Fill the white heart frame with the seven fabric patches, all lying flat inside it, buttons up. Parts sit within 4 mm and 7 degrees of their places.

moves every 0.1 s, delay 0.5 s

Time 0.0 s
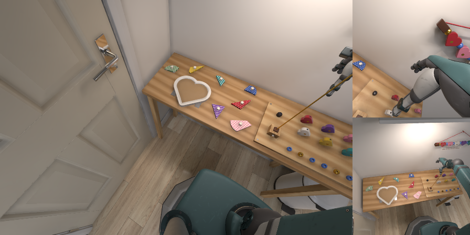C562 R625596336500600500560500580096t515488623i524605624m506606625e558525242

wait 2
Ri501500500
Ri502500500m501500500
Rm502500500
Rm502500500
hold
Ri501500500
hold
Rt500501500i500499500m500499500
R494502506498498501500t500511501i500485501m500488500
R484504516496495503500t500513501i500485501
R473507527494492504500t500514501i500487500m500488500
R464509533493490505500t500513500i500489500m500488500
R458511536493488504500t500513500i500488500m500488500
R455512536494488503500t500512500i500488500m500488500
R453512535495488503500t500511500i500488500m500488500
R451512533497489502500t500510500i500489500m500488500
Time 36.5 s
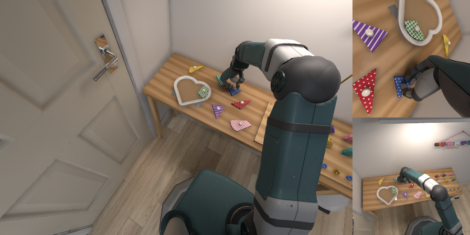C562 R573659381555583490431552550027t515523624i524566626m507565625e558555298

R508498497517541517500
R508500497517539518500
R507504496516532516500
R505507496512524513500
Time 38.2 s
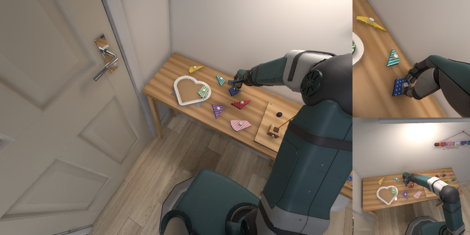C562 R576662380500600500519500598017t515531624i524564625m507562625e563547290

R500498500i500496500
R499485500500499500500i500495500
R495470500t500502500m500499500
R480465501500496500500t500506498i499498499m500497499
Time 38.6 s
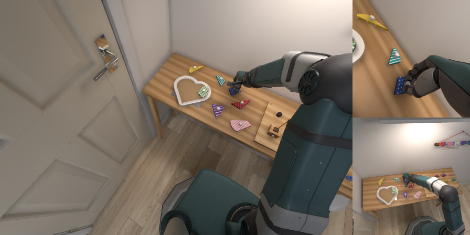C562 R576663380500600500519500598009t516534625i524559625m507558626e563547290

R464471502500492499500t500507498
R450483504500489499500i499498499m500497499
R443494504500488500500t501505499
R439499504499488500500
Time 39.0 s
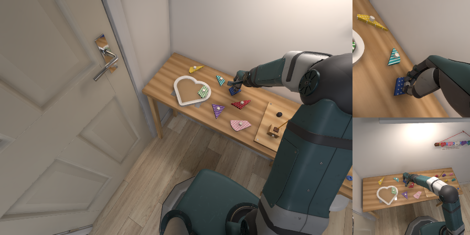C562 R576659380500600500518500598009t515532625i525555626m507558626e562544287

R438501504499488500500
R439502504500488500500
R442505504500488500500
R456515503500491500500
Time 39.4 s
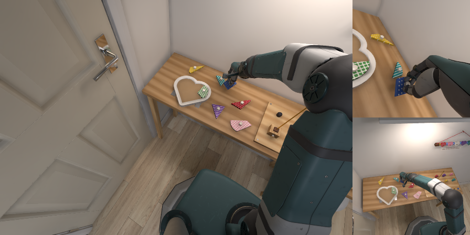C562 R561649381501600500507500600007t515534624i524555626m507557626e555541284

R472522501500495500500
R487518500
hold
hold
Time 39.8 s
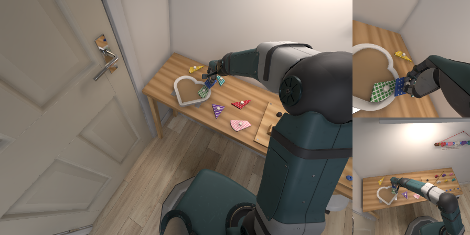C562 R536649383502600500490500599007t515534624i524555626m507557626e547543286

hold
R501501500503504503500
R502503500505507506500
R502506500504506505500
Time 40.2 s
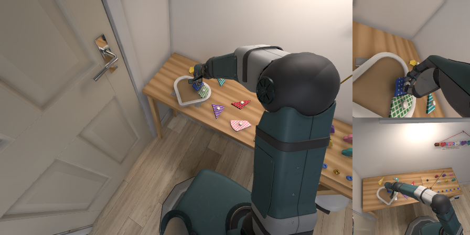C562 R527656384502600500483501599007t515534624i524555626m507557626e544546290

R501508500
R500508500
R500506500
R501504501
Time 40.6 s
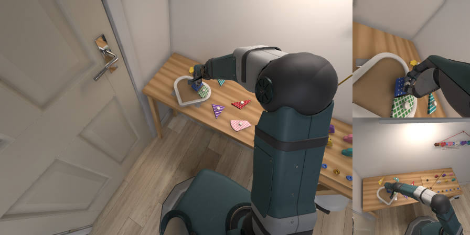C562 R527657384499600502487498599007t515534624i524555626m507557626e544546289

R503502502
R505501502500501500500
R505500501
R504500501
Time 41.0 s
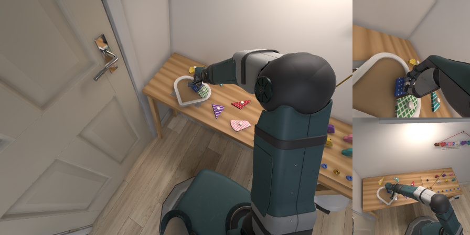C562 R527659384496600505490495599007t515534624i524555626m507557626e544547291

hold
hold
hold
Rt500503500i500499500m500499500
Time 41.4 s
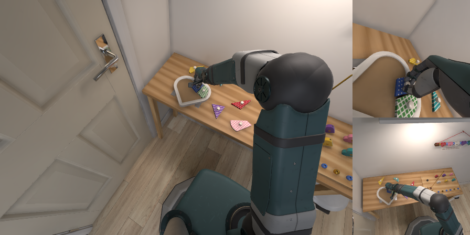C562 R528660385496600505491495599007t515534624i524555626m507557625e544548291

Rt501500500i500500501m500499500
R500500500t500498500i500502500m500502500
R500500500t500496500i500504500m500504500
Rt500490499i500512499m500512499
R501498500t500492500i500512500
R504488501500501500500t500497500i499508500m500506500
R509478504
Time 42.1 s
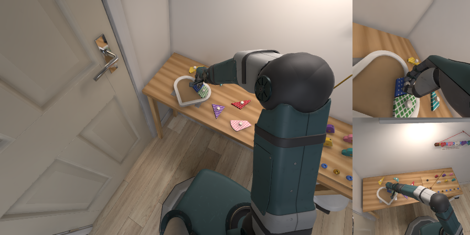C562 R529660385497600505491495599008t515533625i524556627m507557626e544548291

R522478509499503499500
R535487514498505499500i500499500
R543495518498507499500
R545498518498507499500
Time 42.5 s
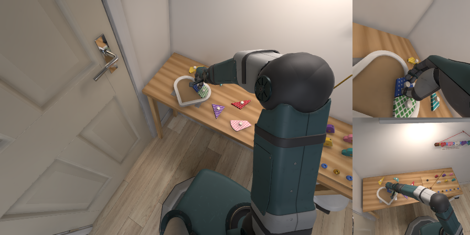C562 R529659385497600505491495600028t515525624i524567626m507568625e545547291

R546500518498506499500
R543503517498506499500
R533511513499504499500
R521516508500502499500
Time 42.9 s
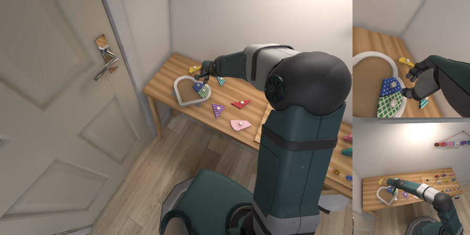C562 R539652389498600503497497600027t515526625i523568626m507568625e549546290

R510512503
R504505500
hold
hold
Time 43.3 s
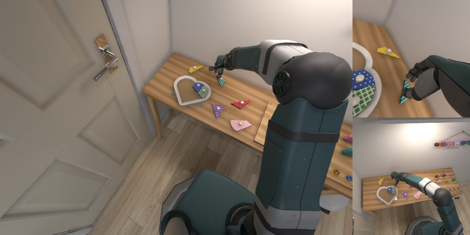C562 R556653396499600500506500600026t515526625i524567626m507568625e555551295

R501508500t500506500i500493500m500495500
R501514500
R500515500t500506500i500492499m500494500
R500510500t500505500i500492499m500494500
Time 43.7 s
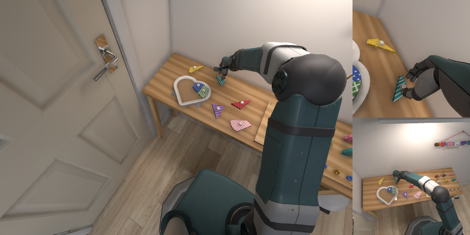C562 R560657397500600500507500600026t515526625i524567626m507568625e556553297

Rt500505500m500494500
Rt500505500i500495500m500494500
R500500500t500502500i500499500m500499500
Rt500505498i499498499m499498498
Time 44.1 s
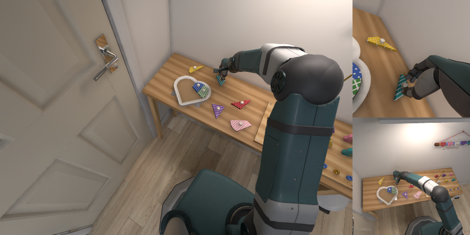C562 R560661397500600500507500600016t515531625i524561626m507564626e557555299

hold
R500498500t500507498i499496499m500496499
R500486500
R497474500
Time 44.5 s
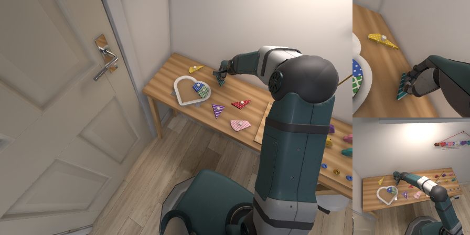C562 R560663397500600500507500600008t515534625i524556626m507558626e557555299

R486468498500500502500
R473470496500499503500
R460480494499498503500
R452492492499497504500
R448499492499497504500
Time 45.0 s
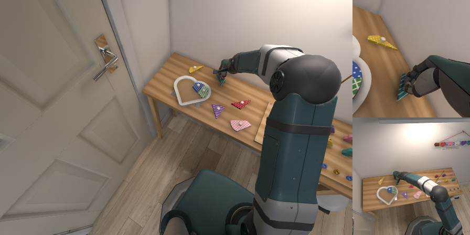C562 R560658397500600500507500600007t515535625i524555626m507558626e556553297

R447500492499497504500
R448502493499497505500
R451505493499497504500
R463513495500498503500
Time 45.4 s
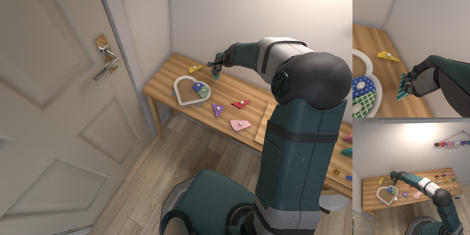C562 R545649395496600500504501600007t515535625i524555626m507558626e551548293

R477519497500499502500
R490515498
R496506499
hold
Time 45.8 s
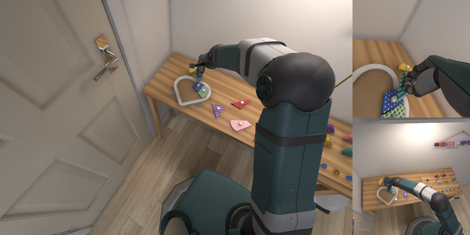C562 R524650392490599498500502600007t515535625i524555626m507558626e544548292

hold
R499504500501501501500
R499507499502501502500
R499509499502501501500
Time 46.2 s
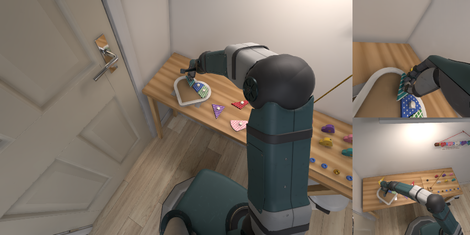C562 R519656391488599498499502600007t515535625i524555626m507558626e541551294

R500508499
R499507500
R499505500
R500503501
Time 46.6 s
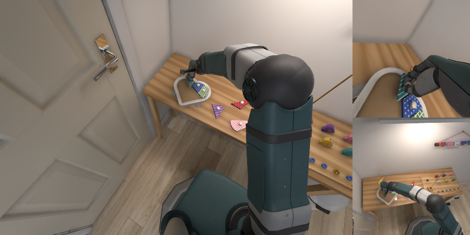C562 R518657391487599499500501600007t515535625i524555626m507558626e541551294

R503502501
R504502502500501500500
R505501502
hold
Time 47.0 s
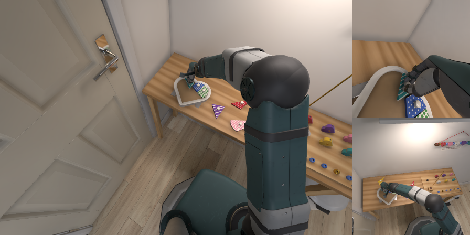C562 R518660391486599500500500600007t515535625i524555626m507558626e541552295

hold
hold
Rt501505499i500498499
R500500500t500502500i500499500m500499500
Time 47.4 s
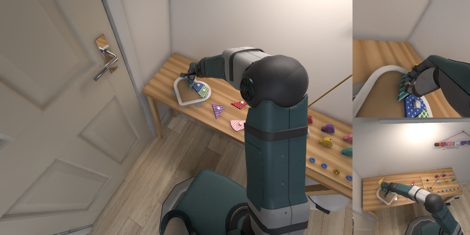C562 R519660392486599500501500600007t515534625i524555626m507558626e541553296

Rt500499500i500501500m500501500
Rt500497500i500503500m500503500
Rt500495500i500506500m500505500
R500498499t500490499i501513499m500511499
R503486497t500494499i500511499m500508499
R507474493i500506500
R517473481500501499500
R526481470499501498500t500501500m499500500
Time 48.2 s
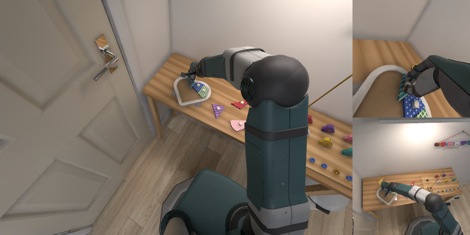C562 R519660392487599500501500600013t515531625i524558626m507560626e541553296

R533490463499502498500
R536496460499502497500m500499500
R537500459498503497500
R537501458498503497500
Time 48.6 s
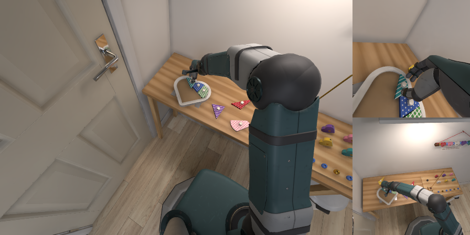C562 R523652388487599500501500600027t515526624i524568625m507568625e543547290

R538500459498504497500
R538500459498504497500
R538500459498505497500
R538500459498505497500
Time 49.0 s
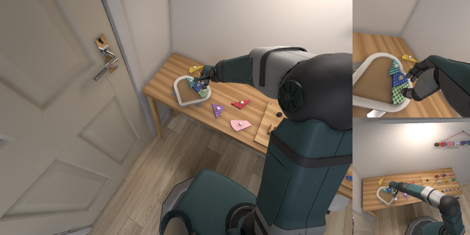C562 R536650372491600500505501600026t515526624i524568626m507568625e548538279

R539500459498506497500
R539501459498507498500
R538503460498507498500
R535506463498507498500
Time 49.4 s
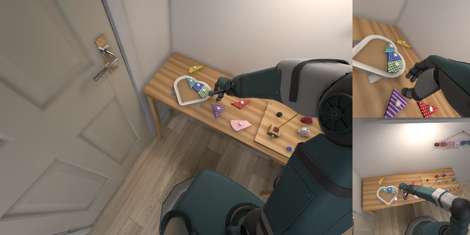C562 R551650355494600498511502599026t515526624i524568626m507567625e553532268

R527515473498505498500
R517521484499503499500
R509516494499502499500
R505506498
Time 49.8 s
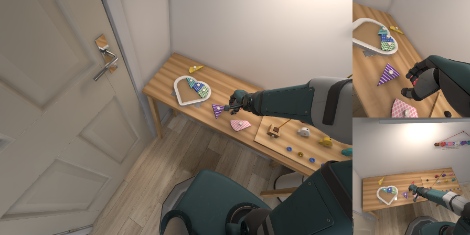C562 R566651339497600497520504598026t515526624i524568626m507567625e556528257

R502501499
R501500500500500500500
R500501500t500504500i500494500m500496500
R500507500
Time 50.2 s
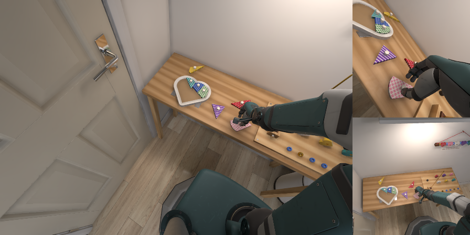C562 R573657331499600495525505597026t515526624i524568626m507567625e558528258

R500514500t500504500i500494500m500495500
R501515500t500504500i500494500m500495500
R501510500t500504500i500494500m500495500
R500505500t500504500i499494499m500495500
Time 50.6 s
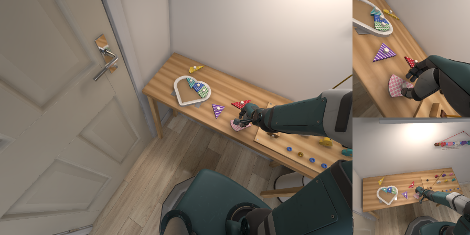C562 R573657331499600495526505597024t515527624i524566626m507567625e559529259

Rt500504500i499493499m500495500
R500500500t500499500i500498500m500495500
Rt500503499m500500499
Rt500505498i499499499
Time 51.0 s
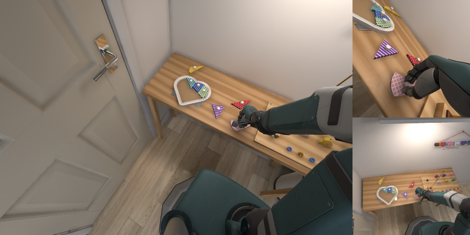C562 R574662330499600495526505597012t516532624i524558626m507560625e560531264

R500498500t500507498i499498499m499499499
R500485500
R500472503499502502500t500504499i500497499m500497499
R499467512497510508500m500497499
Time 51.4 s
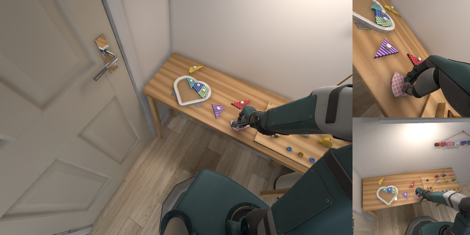C562 R574663331499600495526505597008t515532625i524555626m507557626e560531265

R497471523494519514500
R496483530492526518500
R495494533490530519500
R495500534489532518500
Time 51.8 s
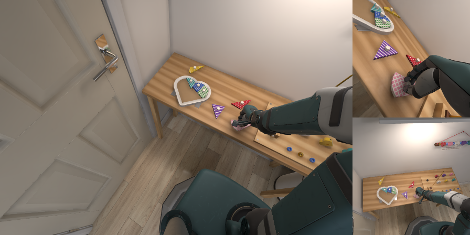C562 R574657331498600495527506596007t515534624i524555626m506558625e559529259

R495501534489532516500
R494501533489533514500
R494502533489533512500
R493502533488534510500
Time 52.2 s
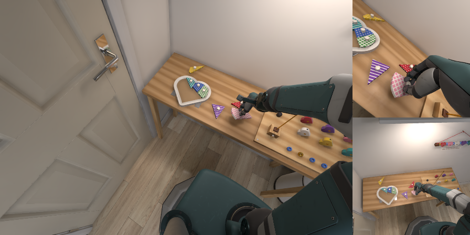C562 R571649342472596490553524581007t515534624i524555625m506558625e559530262

R492501533487534508500
R492502533487535506500
R492506531487533504500
R493515525489526502500
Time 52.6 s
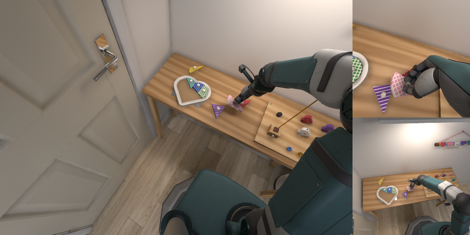C562 R568649354451587492574546550007t515534624i524555625m506558625e560534272

R495524517492518501500
R497526509496510500500t501504499
R499521503
R500512500
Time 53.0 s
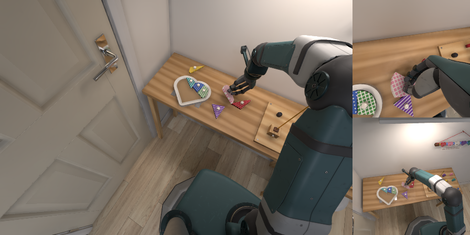C562 R564650370440580505580560495007t515534624i524555625m506558625e560546289

hold
hold
hold
R500500500t500502500i499499500m500499500
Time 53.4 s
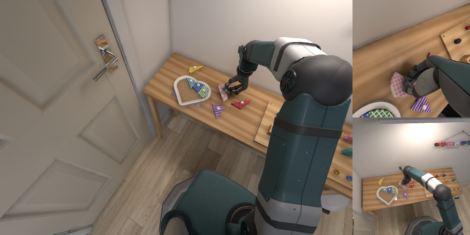C562 R563660374441580509577559477007t515534624i524555625m506557625e560554298

R500501500t500499500i500499500m500499500
Rt500498500i500502500m500502500
Rt500496500i500505500m500505500
Rt500492500i500513500m500511500
R500498500500499500500i500511500m500509500
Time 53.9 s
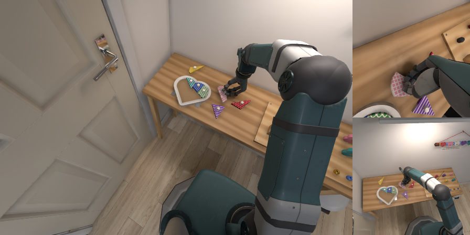C562 R563661374441580509577560477007t516534624i524555625m506557625e560554298

R500489500503493500500
R500481501506486500500t499500500
R499484501511475499500t500501500
R497493501514465497500
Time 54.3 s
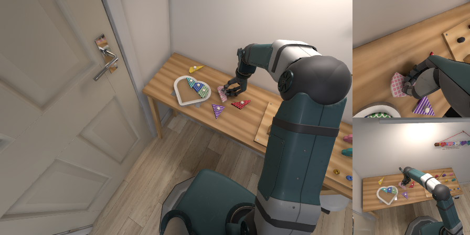C562 R563661374441580509577560477014t516530624i524558625m506560625e560555298

R496498502516460494500t500501500
R496499502516460492500
R496499501516461490500
R495499500515461488500
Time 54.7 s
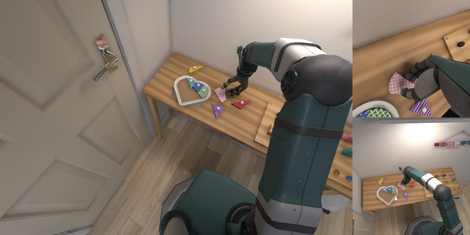C562 R563656375440580506579560492028t515525624i524567625m506568625e560551294

R494498500515462485500
R494498500515462484500
R494499499514463482500
R493500499514465481500
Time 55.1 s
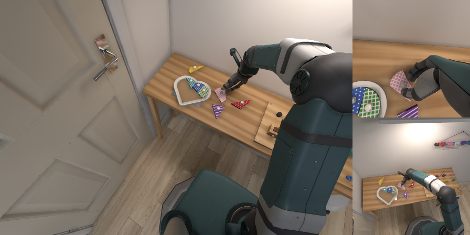C562 R562656375449585492573549548027t515526624i524568625m506568625e559546290

R494503498512471482500
R495506498509478486500
R497505499505488492500
hold
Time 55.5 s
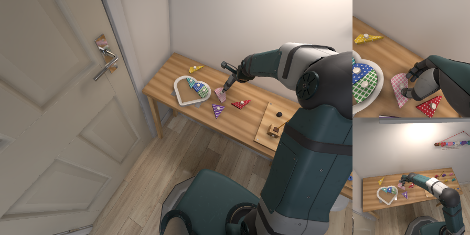C562 R560655375474596490543521588027t515526624i524568625m506568625e557542285

hold
hold
R497505500t500505500i500495500m500495500
R494510500500499500500
